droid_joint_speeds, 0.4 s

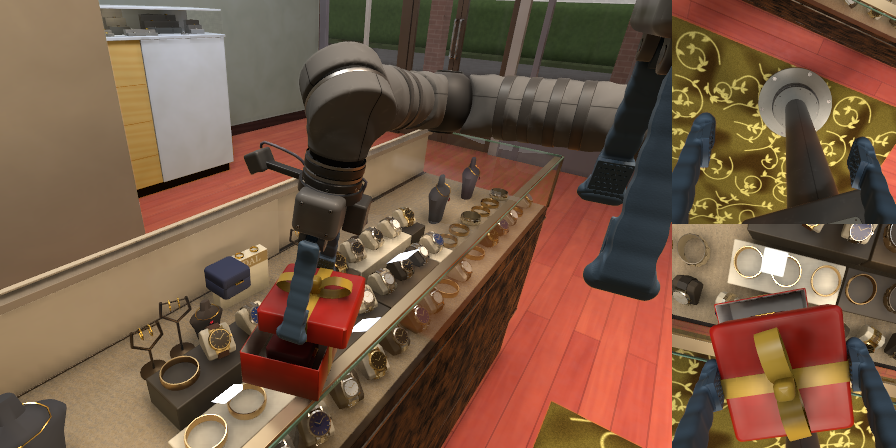R joints 85 43 -77 105 -142 122 37, 543 -208 102, 13 -5 -99, -32 -95 1, 111. L joints 125 14 -86 106 -90 112 -152, 339 -33 302, 0 0 -100, -49 -87 0, 124. Camera 545 207 426, -6 -88 -47, -100 5 4

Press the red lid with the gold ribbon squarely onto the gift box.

[-0.01, 0.00, 0.02, 0.01, -0.01, -0.01, -0.01, 0.12, 0.00, 0.00, 0.00, 0.00, 0.00, 0.00, 0.00, 0.00]
